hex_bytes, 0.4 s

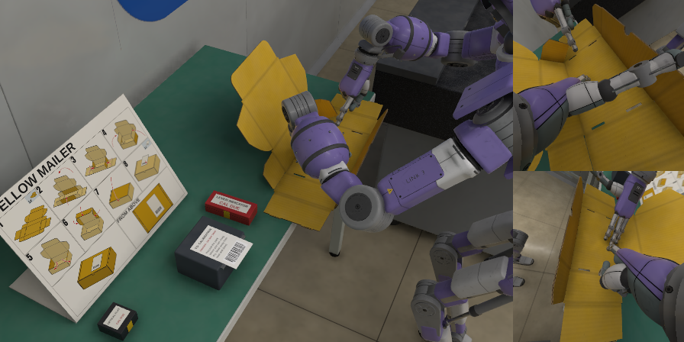R 286 960 1279, 22 95 20, -73 30 -61, 0, tips 26 84 87, 30 147 92, 5 40 64, -10 38 58. L 126 1002 1058, -10 94 -31, -36 -33 -87, 96, tips 122 -1 31, 27 -144 96, 4 -160 92, -18 -148 94. Base. Camera 1821, 0 69 72, 100 1 0

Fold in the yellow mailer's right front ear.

99847E6EC7867E67BDFFF8008008007E57F28078008008008008008008008008008008008000008008008007F482D8468008008008027F37FA800800800
